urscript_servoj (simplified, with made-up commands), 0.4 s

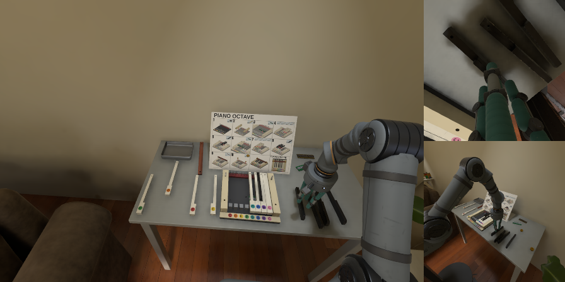R joints 61 -53 40 108 -9 37 -14, 500 -186 58, 0 1 -100, -8 -100 -1, 31. Torso joints 738. Base. Camera 23 175 800, 74 6 -67, 8 -100 0
servoj([1.0670, -0.9302, 0.7042, 1.8765, -0.1539, 0.6479, -0.2360])
rq_move(193)
set_torso([0.738])
set_base([0.000, 0.000, 0.0000])

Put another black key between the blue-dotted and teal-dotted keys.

servoj([1.0691, -0.9301, 0.7234, 1.8759, -0.1476, 0.6260, -0.2328])
set_base([0.000, 0.000, 0.0001])
